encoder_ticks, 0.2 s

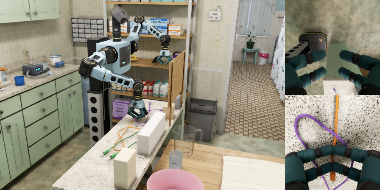R joints 97 89 -120 116 -99 69 32, 366 -389 874, 0 2 -100, -100 6 0, 0, tips 19 -5 109, 19 7 109, -19 7 108, -19 -6 108. L joints 11 131 -12 133 -58 65 27, 328 338 1056, 0 0 -100, 100 0 0, 22, tips 19 19 109, 19 -19 109, -19 -19 109, -19 19 109. Torso joints 726. Base. Camera 905 -1812 1563, -32 89 -33, 94 34 1
3156,3056,685,3372,921,2834,2416,0,19,-5,109,19,7,109,-19,7,108,-19,-6,108,2172,3534,1909,3563,1393,2790,2356,22,19,19,109,19,-19,109,-19,-19,109,-19,19,109,726,0,0,2048

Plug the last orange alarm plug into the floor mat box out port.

3162,3061,695,3377,928,2851,2414,0,19,2,103,19,-4,101,-19,-2,100,-19,3,101,2171,3534,1909,3563,1392,2789,2356,22,19,19,109,19,-19,109,-19,-19,109,-19,19,109,726,0,0,2048
